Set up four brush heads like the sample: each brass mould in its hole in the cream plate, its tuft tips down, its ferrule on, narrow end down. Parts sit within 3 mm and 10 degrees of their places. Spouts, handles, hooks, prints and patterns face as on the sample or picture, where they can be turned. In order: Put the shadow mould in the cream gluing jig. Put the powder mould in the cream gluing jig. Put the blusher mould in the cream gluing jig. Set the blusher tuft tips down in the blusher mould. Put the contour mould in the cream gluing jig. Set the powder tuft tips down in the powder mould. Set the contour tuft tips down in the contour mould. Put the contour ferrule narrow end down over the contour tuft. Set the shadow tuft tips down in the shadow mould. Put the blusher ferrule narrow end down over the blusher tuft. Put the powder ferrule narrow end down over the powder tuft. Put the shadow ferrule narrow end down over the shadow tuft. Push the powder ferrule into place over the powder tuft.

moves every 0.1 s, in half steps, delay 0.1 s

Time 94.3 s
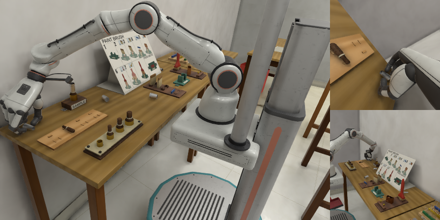C529 R375635429483598504475500403013t524542654i525591656m509562605r486557593l470556585e484529457

Rt500503501m500500501r500500501
Rt500505500i500496500
Ri500495500
Rt500503500
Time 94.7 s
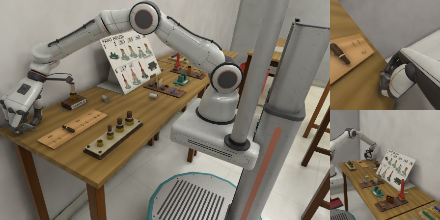C529 R375635429483598504475500403008t524545655i525588656m509561606r486557594l470556585e484529457

Rt500502500i500496500
Rt500503500i500495500
Rt500499500i500499500
Rt500501499i500498499m500500497r500500498l500500498
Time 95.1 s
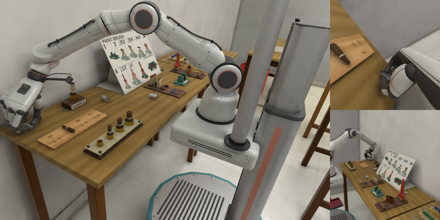C529 R375635429483598504475500403004t524547655i525584657m509561606r486557594l470556585e484529457

Rt501504497i501496497m500499495r500500496l500500496
Rr500500496l501500496
R507488504501498501500t501506498i501495498m500500495r500500496l501501496
R515478508501496501500t500503500i500497500m500500495r500500496l501501496
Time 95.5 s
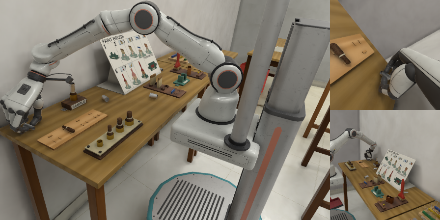C529 R375635429483598504475500403003t525548654i526583655m509561601r486557590l470556581e484529457

R530472514500490500500t500502500i500499500r500500496
R548476525499484499500i500498500m500500496r500501496l500501497
R565478535500482500500m500501497
R580480540500482500500t500503499r499502498l500501498
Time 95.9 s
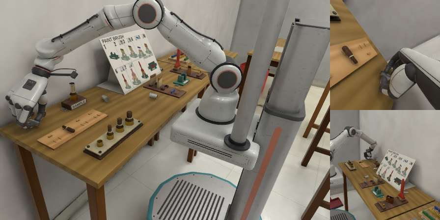C529 R381631433482598503482500402003t524548654i525583656m509561596r486557586l470557577e487523458

R590482547499480499500i501496498m500502498r499502498l500501498
R597484550500480497500t501504498m500501497r499501497l500501498
R599488552500480497500t501505498i501495498m500501497r500501497l500501498
R600488550501480496500m500501497r500501497l500501498
